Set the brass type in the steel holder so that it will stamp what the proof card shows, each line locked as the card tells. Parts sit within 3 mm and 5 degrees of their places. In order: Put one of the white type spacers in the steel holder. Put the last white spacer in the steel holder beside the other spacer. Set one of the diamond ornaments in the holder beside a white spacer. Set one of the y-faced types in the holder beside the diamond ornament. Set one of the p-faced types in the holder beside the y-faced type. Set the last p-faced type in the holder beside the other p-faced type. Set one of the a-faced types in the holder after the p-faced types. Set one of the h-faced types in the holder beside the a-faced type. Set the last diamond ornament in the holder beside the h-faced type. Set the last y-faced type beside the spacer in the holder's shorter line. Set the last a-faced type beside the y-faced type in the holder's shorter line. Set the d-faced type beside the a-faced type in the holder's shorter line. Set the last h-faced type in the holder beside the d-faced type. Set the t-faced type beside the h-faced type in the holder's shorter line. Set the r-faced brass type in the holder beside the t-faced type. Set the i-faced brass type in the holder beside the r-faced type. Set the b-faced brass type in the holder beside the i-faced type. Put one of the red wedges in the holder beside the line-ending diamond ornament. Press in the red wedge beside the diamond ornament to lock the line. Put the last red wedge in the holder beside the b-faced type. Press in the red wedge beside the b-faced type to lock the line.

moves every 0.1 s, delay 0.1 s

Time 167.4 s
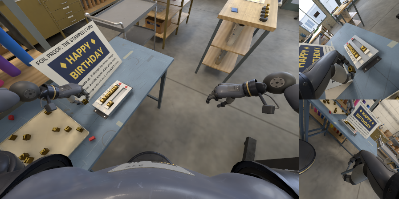C559 R577623320495600502407495537021t515522625i515572626m507543574r490540566l479539559e636570242 L415630328502600504442505418010t515471624i515436625m507455563r490457556l478458551e361553245

L517499505500478500500
L517500506500475500500
L519500507501473500500e503510527
L521499507501470500500e507512536
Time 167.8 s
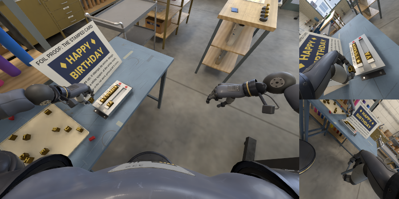C559 R577623320495600502407495537021t515522625i515572626m507543574r490540566l479539559e636570242 L422630330501600504473504404010t515471624i515436625m507455563r490457556l478458551e362556253

L524499509501463500500e513518551
L528500509500457500500e525527567
L531499510500453500500e538531577
L531500510500451501500e550533577
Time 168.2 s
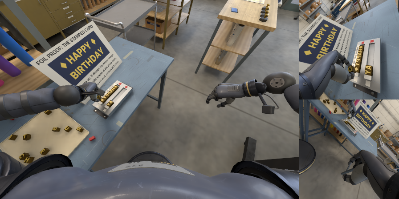C559 R577623320495600502407495537021t515522625i515572626m507543574r490540566l479539559e636570242 L433630334499600505529505404010t515471624i515436625m507455563r490457556l478458551e371566279

L528503509499453501500e555532565
L525506507499458501500e553524551
L517509504499471501500e538513533
L509510501499485501500e521505517
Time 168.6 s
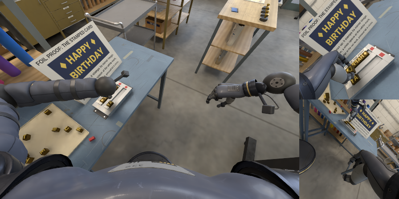C559 R577623320495600502407495537021t515522625i515572626m507543574r490540566l479539559e636570242 L444631338496600504580505441010t515471624i515436625m507455563r490457556l478458551e391576300

L502509500499494501500e509501507
L500507500e503497504
hold
hold
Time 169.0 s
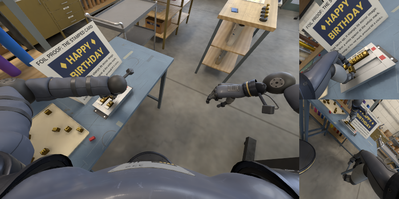C559 R577623320495600502407495537021t515522625i515572626m507543574r490540566l479539559e636570242 L446635338495600503585506448010t515471624i515436625m507455563r490457556l478458551e394576302

hold
hold
hold
L501500499500499499500
L503501498e502496503
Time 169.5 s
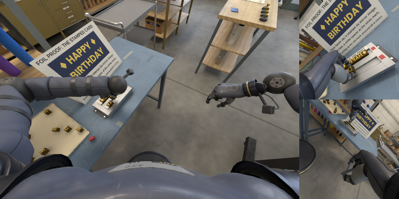C559 R577623320495600502407495537021t515522625i515572626m507543574r490540566l479539559e636570242 L446635338495600503585506448010t515471624i515436625m507455563r490457556l478458551e394576303

L504503498e504494505
L503505499e503495504
L501507499e502499502
L500508499
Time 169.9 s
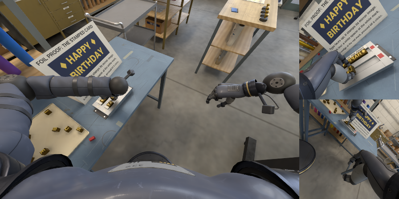C559 R577623320495600502407495537021t515522625i515572626m507543574r490540566l479539559e636570242 L447637337496600503585505448010t515471624i515436625m507455563r490457556l478458551e395575304

L499507498
L498505497
L498504497
L499504498
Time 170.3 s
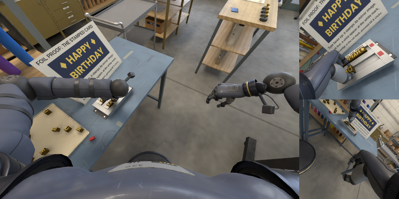C559 R577623320495600502407495537021t515522625i515572626m507543574r490540566l479539559e636570242 L446640336496600503586505448010t515470624i515436625m507455563r490457556l478458551e395576303

L499503498
L499502498
hold
L500502499
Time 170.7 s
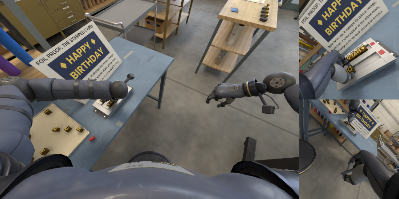C559 R577623320495600502407495537021t515522625i515572626m507543574r490540566l479539559e636570242 L446641336496600503585505448010t515470624i515436625m507455563r490457556l478458551e394576303

hold
hold
Lt502486496i502514496
Lt501495499i501505499
Lt500501500i500499500
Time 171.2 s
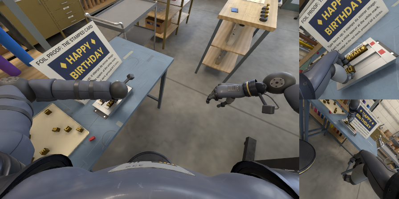C559 R577623320495600502407495537021t515522625i515572626m507543574r490540566l479539559e636570242 L446641336496600503586505448010t515470624i515436625m507455563r490457556l478458551e394576303

Lt500502500i500498500
Lt500504500i500498500
Lt500505500i500497499
L500501500t500509500i500495499m500501505r500502504l500501502
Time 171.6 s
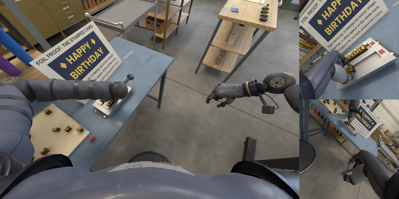C559 R577623320495600502407495537021t515522625i515572626m507543574r490540566l479539559e636570242 L446641336496600503586505448013t515471624i515432626m507455563r490457556l478458551e394576303

Lt500509501i500496500m500502507l500502505
Lt500509501m499502507r500502507l500501504
Lm499500506r500500504
L500500500t499506501r500500504l500500502
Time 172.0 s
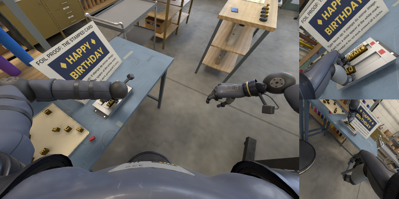C559 R577623320495600502407495537021t515522625i515572626m507543574r490540566l479539559e636570242 L446641336496600503586505448020t515477624i515428625m506458570r490459562l478460555e394576303

L500491500m500500502r500500502
L500481500m500499502r500500502
L501476500t500498500r500500502l501500502e498482505
L502476500500502500500t500496500e499475507
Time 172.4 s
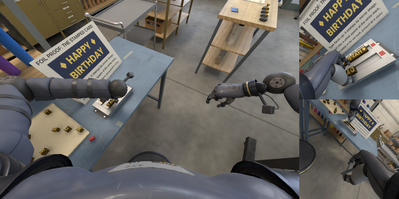C559 R577623320495600502407495537021t515522625i515572626m507543574r490540566l479539559e636570242 L446636336496600502585505448025t515482625i515428625m506457574r490459565l478460557e394572304

L508480502500509500500r500501501e502471509
L514484504500518500500l500501501e502474507
L521486507500527500500e501480504
L526487508500533500500e498485501
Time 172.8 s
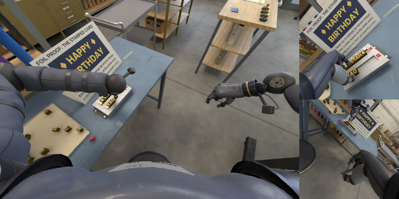C559 R577623320495600502407495537021t515522625i515572626m507543574r490540566l479539559e636570242 L450628337497600503574505433022t515479625i515428625m506456574r490460566l478461559e394562306

L526489507500533500500e497485500
L523490506500529500500e495490498
L515493504500520499500e495496496
L508496502500511499500e495501496
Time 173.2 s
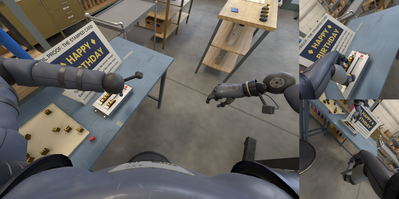C559 R577623320495600502407495537021t515522625i515572626m507543574r490540566l479539559e636570242 L461623340498600504538505407022t515479625i515428625m506456574r490460566l478461559e393558306

Le498502498
hold
hold
hold
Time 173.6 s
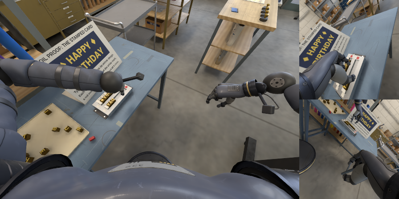C559 R577623320495600502407495537021t515522625i515572626m507543574r490540566l479539559e636570242 L462622340499600504532505405022t515479625i515428625m506456574r490460566l478461559e392558306

hold
B500500507
B500500519
B500500533
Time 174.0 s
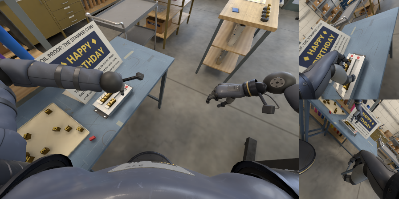C559 R577623320495600502407495537021t515522625i515572626m507543574r490540566l479539559e636570242 L462622340499600505532505405022t515479625i515428625m506456574r490460566l478461559e392558306

R498500501 B500500545
L498500500 B500500555
L498500500 B500500564
R499499500 B500500571
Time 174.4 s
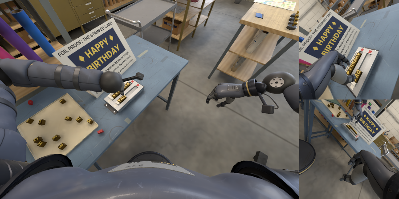C559 R577623320495600502407495537021t515522625i515572626m507543574r490540566l479539559e637571239 L462622340499600504532505405022t515479625i515428625m506456574r490460566l478461559e394558308

B500500575
L499500500 B500500576
B500500576
B500500573
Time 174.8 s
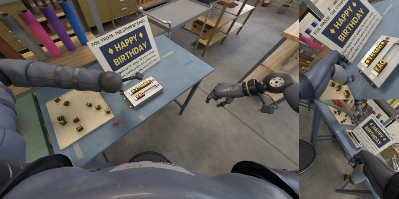C559 R577623320495600502407495537021t515522625i515572626m507543574r490540566l479539559e636571242 L462623340499600504532505405022t515479625i515428625m506456574r490460566l478461559e392558305

B500500566
B500500558
B500500548
B500500537
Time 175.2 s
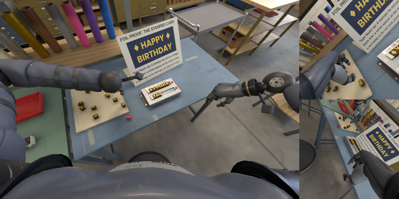C559 R577622320495600502407495537021t515522625i515572626m507543574r490540566l479539559e636571242 L462623340499600504532505405022t515479625i515428625m506456574r490460566l478461559e392558305

R501500499 L501500500 B500500523
L502500500 B500500510
R502500499
hold
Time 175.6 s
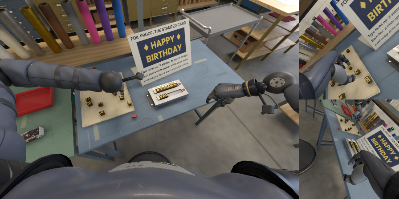C559 R577622320495600502407495537021t515522625i515572626m507543574r490540566l479539559e636570242 L462623340499600504532505405022t515479625i515428625m506456574r490460566l478461559e392558306

hold
L500500500
hold
hold
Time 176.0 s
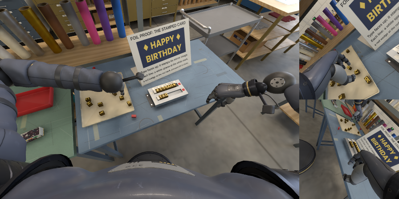C559 R577622320495600502407495537021t515522625i515572626m507543574r490540566l479539559e636570242 L462623340499600504532505405022t515479625i515428625m506456574r490460566l478461559e392558306

L496500499500503500500
L489501498500507500500
L473504497500516500500
L457506495500526500500
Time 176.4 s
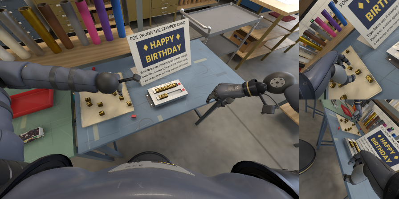C559 R577623320495600502407495537021t515522625i515572626m507543574r490540566l479539559e636570242 L457623340499600504521504402022t515479625i515428625m506456574r490460566l478461559e384557299

L445507492500533500500
L441508491500536500500e450487415
L450506493500531499500
L462504495501525499500
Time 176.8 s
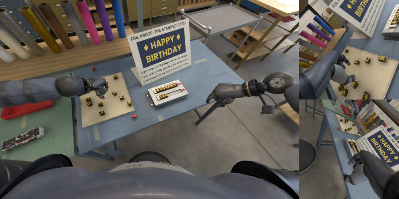C559 R577623320495600502407495537021t515522625i515572626m507543574r490540566l479539559e637570242 L437627337500600504478504403022t515479625i515428625m506456574r490460566l478461559e368554274

L468505497500521500500
L469505497500519500500
L469507497500519499500
L470510497500519500500
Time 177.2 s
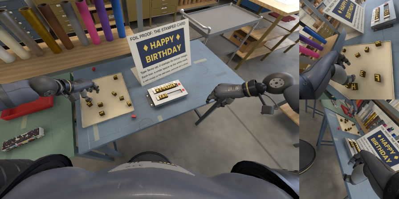C559 R577623320495600502407495537021t515522625i515572626m507543574r490540566l479539559e636570242 L421630335503600503446504416022t515479625i515428625m506456574r490460566l478461559e362554254

L472512497501518500500
L479514498501514500500
L487517499500509500500
L495516499
